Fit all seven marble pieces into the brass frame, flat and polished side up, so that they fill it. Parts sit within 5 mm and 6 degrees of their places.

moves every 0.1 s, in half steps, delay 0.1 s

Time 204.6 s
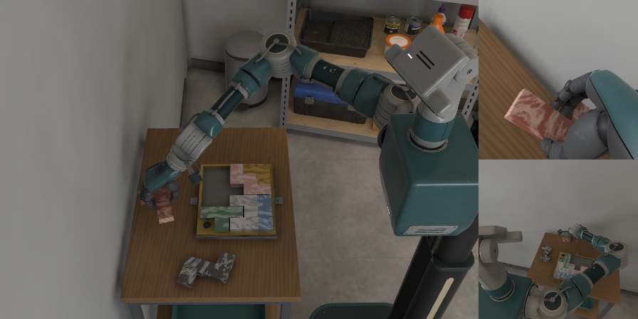C549 R443793471501600501405501468033t515522624i524570625m506570625r490540557l479540552e522715532

R522484515500440500500r500502499l500501499
R523486513500440500500
R523490513500438500500e512516513
R524490516499436502500e506518507
R525490518499432502500
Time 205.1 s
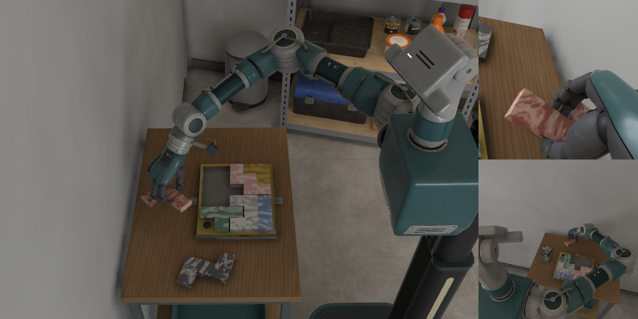C549 R449790476501600501438501422033t515522624i524570625m506570625r490542556l478541551e528716538

R529494520500426500500
R531496519500422500500
R531496519502420501500
R531498519502420501500e470512467
R531500519500420500500e466506461
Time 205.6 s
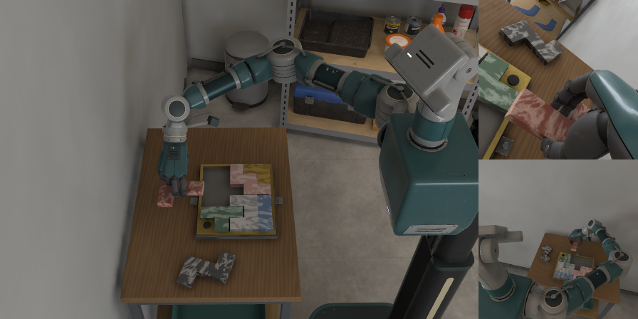C549 R456789482500600501504501400033t515522624i524570625m506570625r490542556l478541551e527723536

R531500519501420498500e470506461
R531504520503420499500e469506458
R531504520502420501500e474502462
R533506519502420501500e473500464
R533510519504422500500e478500468
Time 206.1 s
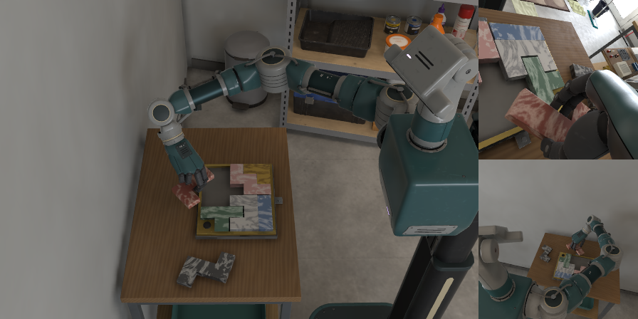C549 R464790487499600499571500429033t515522624i524570625m506570625r490542556l478541551e519724528

R531512520504422500500e481500471
R531516520503424499500e488500480
R527520519503432499500e491502486
R520524514502448501500
R514526508502466501500
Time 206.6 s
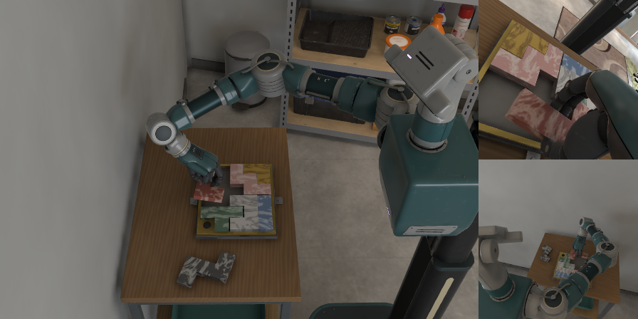C549 R471795493500600499599500489033t515522624i524570625m506570625r490542556l478541551e516723523

R509522504502482501500
R504510500
hold
hold
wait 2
R503496497
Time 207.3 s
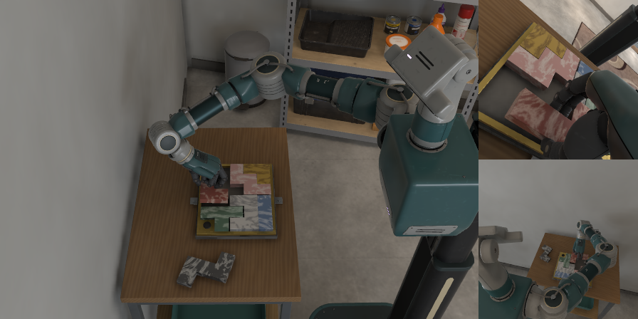C549 R472799494500600500600500501033t515522624i524570625m506570625r490542556l478541551e516725523

R505496498
hold
hold
hold
R502508501494500498500
R504518501489498496500
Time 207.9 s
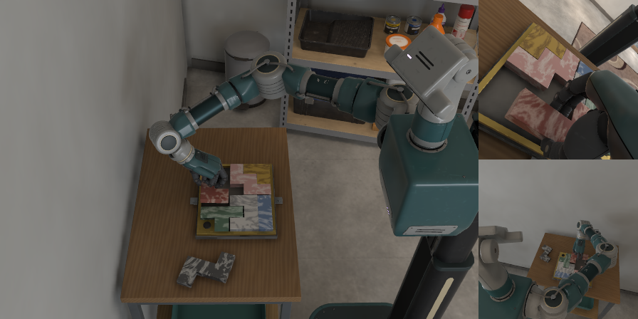C549 R472799494500600500600500501033t515522624i524570625m506570625r490542556l478541551e516725523

R504516501
R503506499
R503502497
R503504497
hold
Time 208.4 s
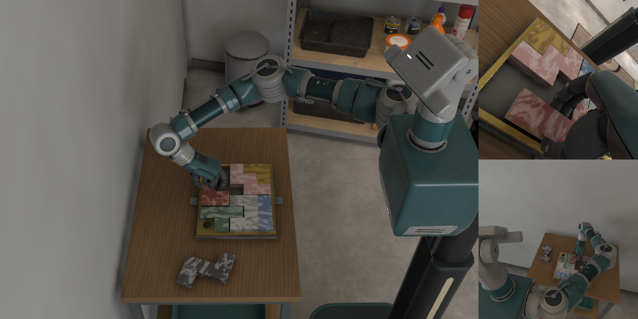C549 R473803494501600495600499502033t515522624i524570625m506570625r490542556l478541551e517728523

R503500499
hold
hold
R503500497498500499500
R505504498
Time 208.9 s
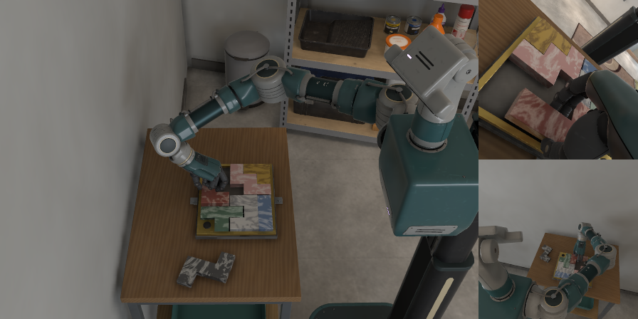C549 R473804494501600495600499502033t515522624i524570625m506570625r490542556l478541551e517728522

R504508500
R503508499
R500504494
R497500490
hold
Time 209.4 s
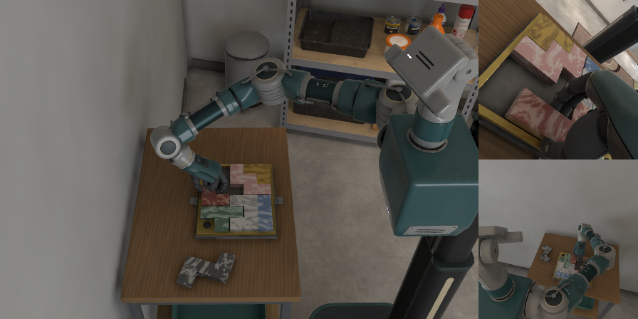C549 R473806494502600494600498502033t515522624i524570625m506570625r490542556l478541551e516729522

R502504494t501518496i499490498m500490497
Rt500506499i500497499m500497499
Rt500499500i500501500m500501500
Rt500499500i500501500
Rt500499500i500502500m500502500
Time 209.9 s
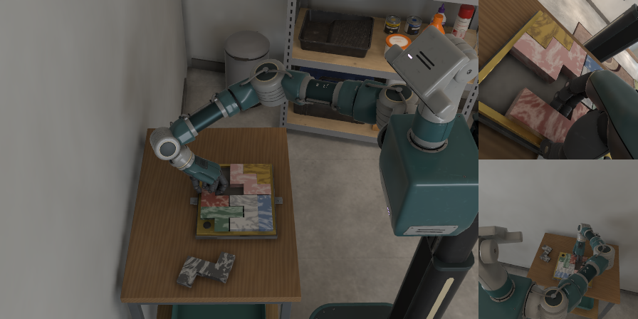C549 R472806493501600494600499502037t515520624i524571625m506572626r490542556l478541551e516730521

R503500499t500498500i500502500m500502500
Rt500494500i500505500m500506500r500499501l500499501
Rt500493500i500505500r500497503l501498503
Rt500493500r500499506l500499505
Rr500500505l500499504
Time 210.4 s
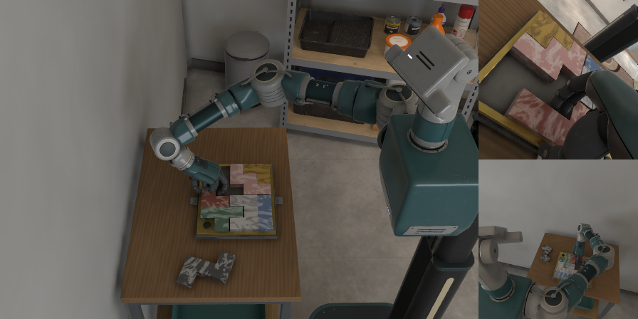C549 R473806493502600494600498502048t515515624i524577625m506578626r490540559l479540553e516730521

Rt500499500r500499503
Rt500502500r500500502l500500502
Rr500500502l501500502
Rr500501503
Rr500500502l501500502
R503494499
R501470496500502500500r500500501
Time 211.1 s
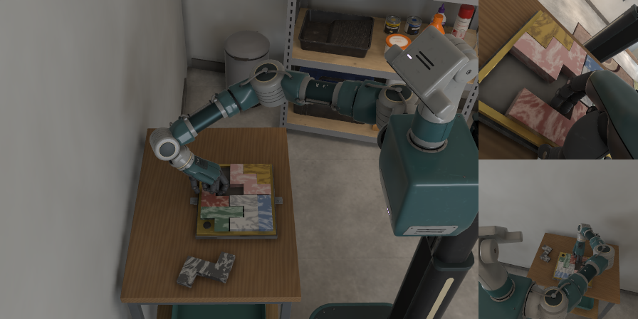C549 R472806493502600494600498502049t515514624i524578625m506578626r490540565l479539558e516730521

R502448488500510500500t500498500i500503500m500503499e498472506
R505450455503536499500t500497500i500504500m500504499
R505466420503566497500
R504482405504580495500m500502500
R505488403503584497500e506506511
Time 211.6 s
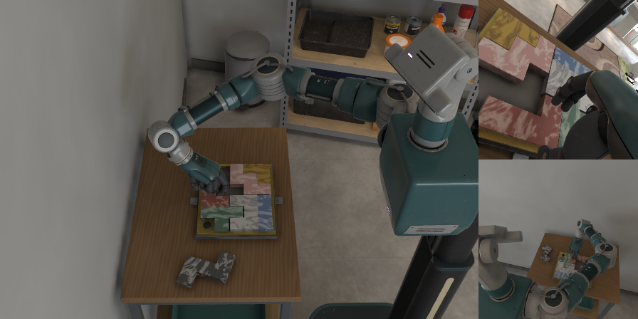C549 R473797484501600495597498475055t515512624i524581625m506582625r490540566l479539559e516726522

R505494403503584497500e512500518
R505494403501584498500e514504520
R506498401501584498500e516504521
R506500401500584500500e511496517
R504504401502584501500e503488508
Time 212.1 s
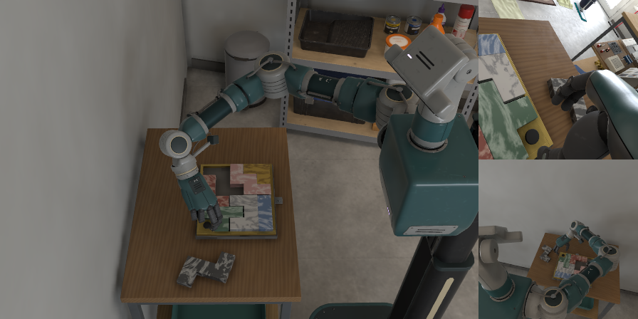C549 R473795458501600499551498414056t515512624i524582625m506582625r490540566l479539559e519727526

R505508403502584501500e495482496
R505512410502576501500e487470484
R505514420499566502500e477454470
R504518444499546502500e477458465
R504520467499526502500e483476472
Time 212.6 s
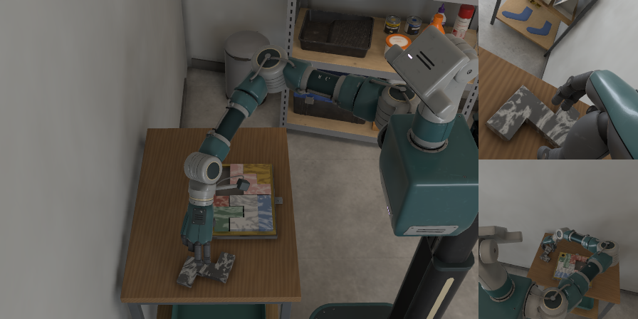C549 R474798434501600501481501402056t515512624i524582625m506582625r490540566l479539559e516719523

R503514486499512502500
R502506494
hold
hold
hold
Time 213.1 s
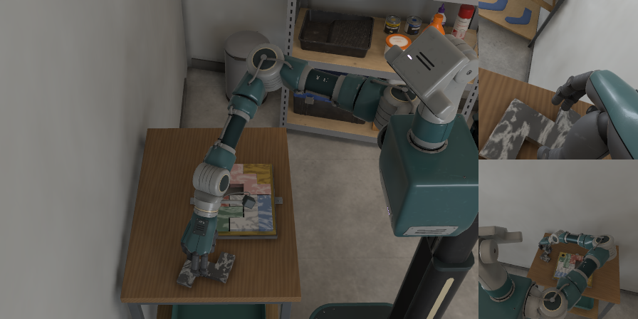C549 R474801430500600500469500405056t515512624i524582625m506582625r490540566l479539559e514716519

hold
R503500499
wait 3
R501520498t500506500i500495500m500495500
R499540497
R501542496i500495500m500495500
R501532496t500504500i500495500m500495500
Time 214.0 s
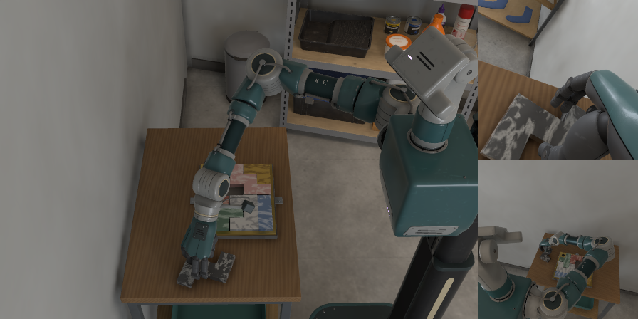C549 R474807430500600500470500405047t515516624i524577625m506578625r490540566l479539559e513719518

R503518497t500503500i500495500m500496500
R503506499t500503500i500495500m500496500
Rt500503500i500495500m500496500
Rt500503500i499500500m500496500
Rt500499500m500499500
Rt500506499i499496499m500498499r500500499
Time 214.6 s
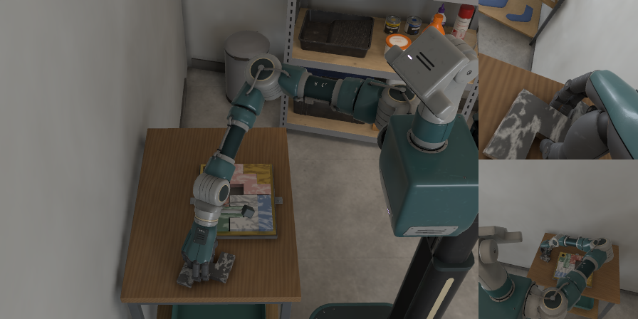C549 R474810430500600500470500405037t515520624i524572626m506572625r490540566l479539559e513722517

Rt500513497i500492498m500495498r500500497l500500498
Rt501518496i499490498m500491497
Rr500500497l501500497
Rt501517496i499490498r500500497
Rl501501498
Rr500500497l500500498
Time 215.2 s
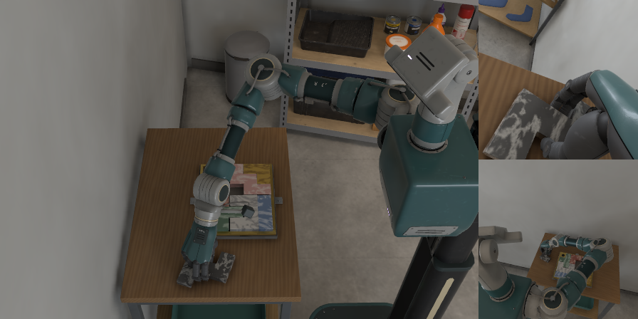C549 R474810430500600500470500405034t515522624i524571625m507571625r491540562l480539556e513722517

Rl500500498
R503496499r500500497l500500498
hold
Rr499501498l500501498
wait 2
R503470497r500501499l500501499
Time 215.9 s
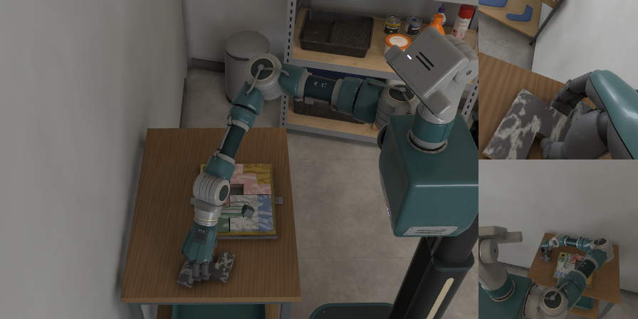C549 R474810430500600500470500405034t515522624i524571625m507571625r490541557l479540552e513722517

R504442501500502500500
R506428528500514500500
R512432563500530500500t502517496r500501499e532430551
R515450594500546500500e549438568
R515472611500556500500e568474586
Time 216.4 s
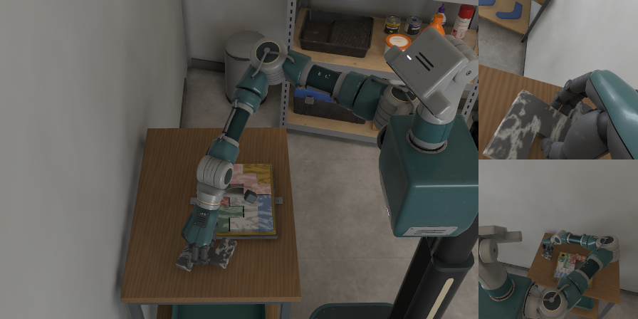C549 R474797437500600500459500409034t515522624i524571625m507571625r490542556l478541551e517711525

R517488618501560498500e579508590
R517494618501560498500e584520584
R515496617500560500500e587526574
R515500617500560500500e587524563
R517506618501560498500e581518551
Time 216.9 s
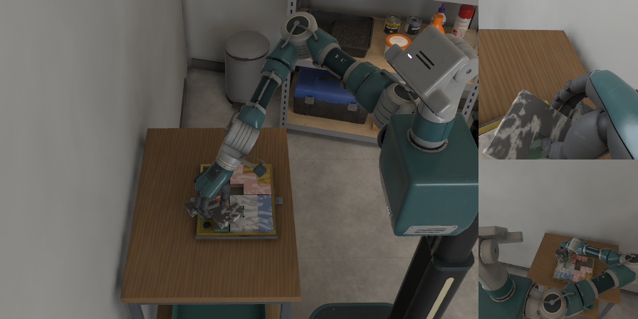C549 R478793469500600500417500444034t516522624i524571625m507571625r490542556l478541551e539711548

R516508615501560498500
R514514604503554499500
R511520588502544501500
R507524559500530500500
R506522530501516498500
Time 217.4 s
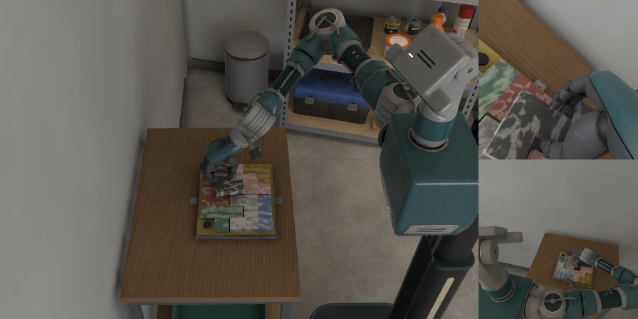C549 R482797499500600499400500492034t516522624i524571625m507571625r490542556l478541551e559716558

R503512510503506499500
hold
hold
hold
R501502496
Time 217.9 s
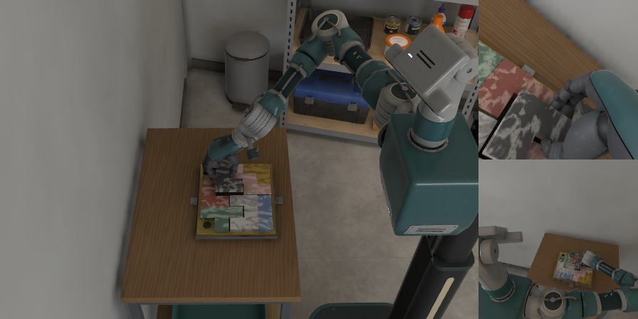C549 R482800504500600500400500499034t516522624i524571625m507571625r490542556l478541551e560717559

R501508496502498501500
R501508496
R501504496
R503504497
R503504499
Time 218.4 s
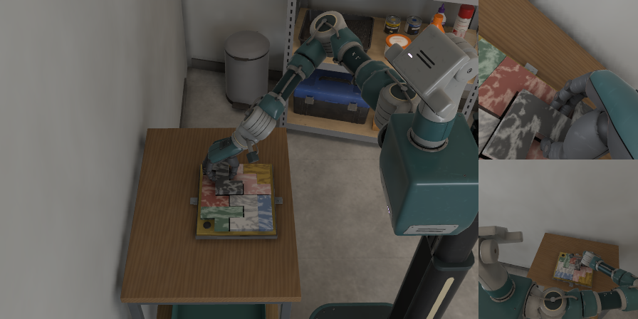C549 R482802503500600501400500498034t516522624i524571625m507571625r490542556l478541551e559718558

R503502499
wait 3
R503502497t502513498i499493499m499494499r500501500
Rt501504500i500497500m500498500
Rt500499500i500501500m500501500r500499500
Rt500499500i500501500r500499500
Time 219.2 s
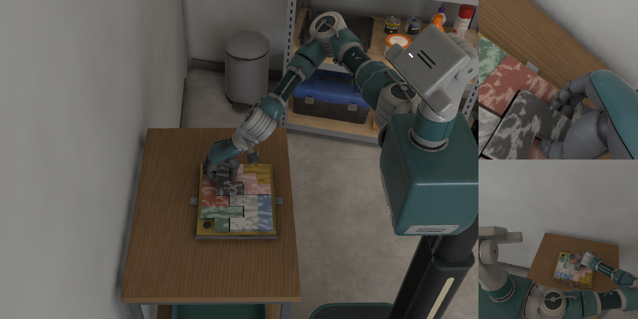C549 R482803503500600501400500498035t516522624i524571625m506571625r490543556l478541551e558718558

Rt500498500i500502500m500502500
Rt500497500i500503500m500503500
Rt500494500i500506500m500505500r500500501l500499501
Rt500493500i500507500m500504500r500498503l501498503
Rt500494500i500506500m500503500r500499506l500498505
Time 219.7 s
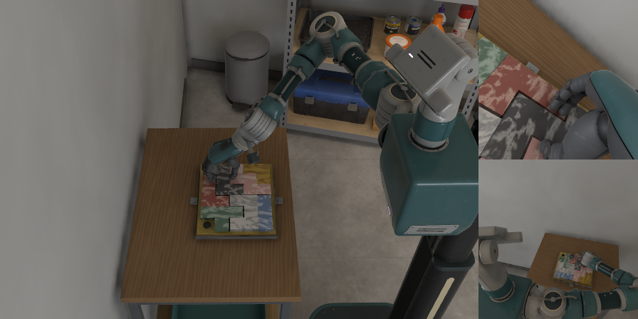C549 R482803503500600501400500498041t515519624i524574625m507575625r490542556l478541551e558718558

Rt500495500i500505500r500499504
Rm500502500r500500503l500500502
Rr500500502l501500502
Rt500499501
Rr500500502l500500502
Rt500500501i500499500r500500502l500500502
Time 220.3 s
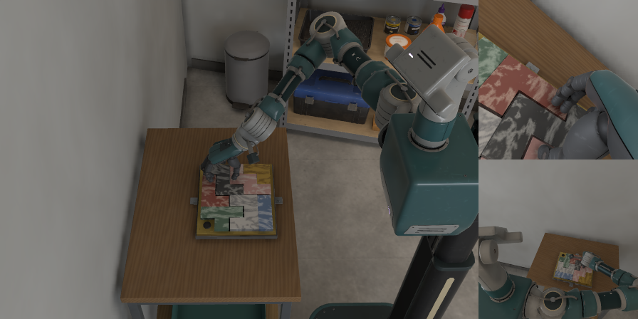C549 R482803503500600501400500498052t515513624i524581625m507578625r490540563l479539557e558718558

R503498499i500498500r500500502
R504476500i500497500
R506446500500498500500t500501500
R514414508500486500500i500499500
R523396518500472500500t500502499
R527398523497464501500
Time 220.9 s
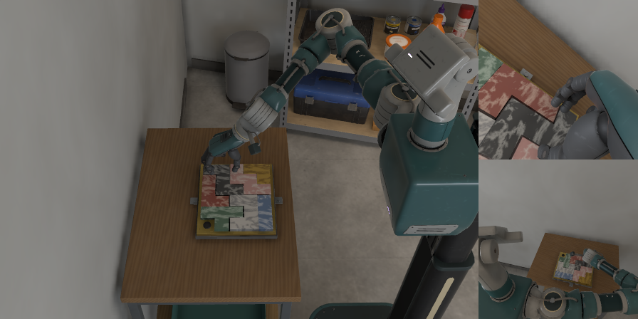C549 R483793504501600501400501494050t515514625i524578625m507579625r490540565l479539559e564716560

R529412526497462501500
R524436522500468500500
R517458513500476500500
R509478505
R504492501500496500500
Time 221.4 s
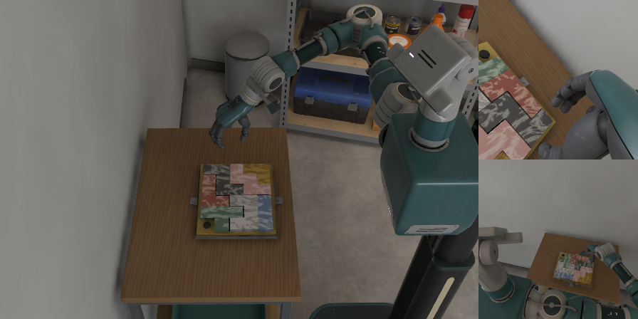C549 R489772510500600500406500465048t515515624i524578625m507579625r490540565l479539559e581716564

hold
hold
hold
hold
hold
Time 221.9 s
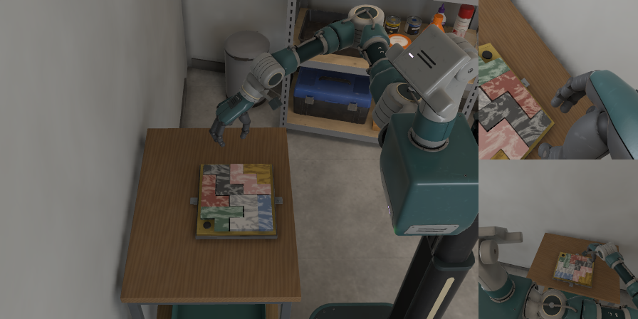C549 R490771511500600500407500464048t515515624i524578625m507579625r490540565l479539559e582716564

hold
hold
hold
hold
hold
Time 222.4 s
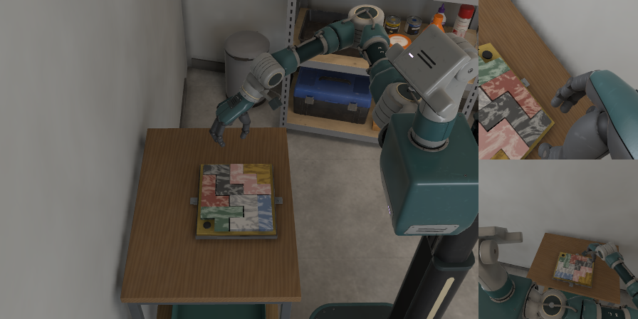C549 R490771511500600500407500464048t515515624i524578625m507579625r490540565l479539559e582716564

done
